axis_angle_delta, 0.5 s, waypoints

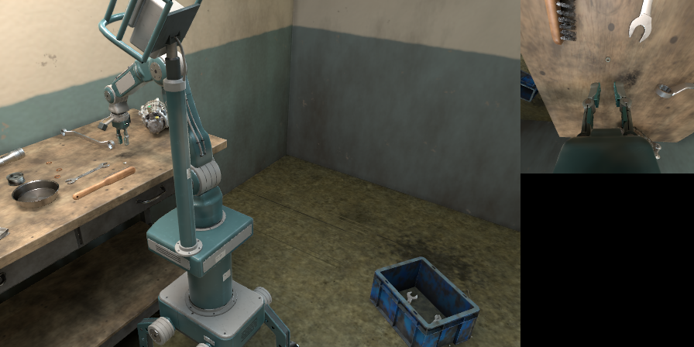R 463 -34 995, 1 0 -100, 98 19 1, 20. Base. Camera -894 938 1748, 50 -71 -49, -81 -58 1

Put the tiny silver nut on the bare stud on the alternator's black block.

position: -0.1 0.8 -4.3; rotation: -0.08 0.15 0.99 4.1
base: 0.0 0.0 0.0
